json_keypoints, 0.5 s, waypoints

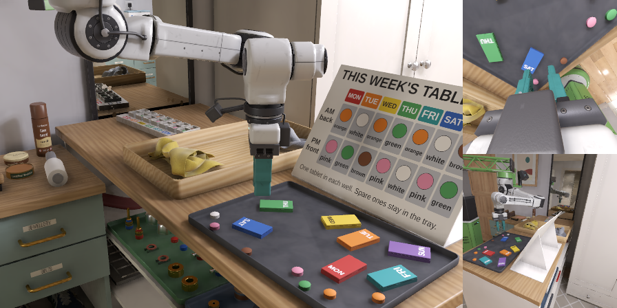R 362 -352 112, 0 1 -100, -86 -50 0, 30. Base. Camera -363 -707 464, 81 47 -34, 50 -87 0
{"arm": {"points": [362.3, -352.7, 231.6, 384.1, -339.2, 111.7, 340.5, -364.6, 111.5]}, "base": [0.0, 0.0, 0.000]}

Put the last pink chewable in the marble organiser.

{"arm": {"points": [287.8, -451.9, 197.6, 309.3, -438.7, 77.6, 266.4, -465.3, 77.6]}, "base": [0.8, -0.3, 0.000]}
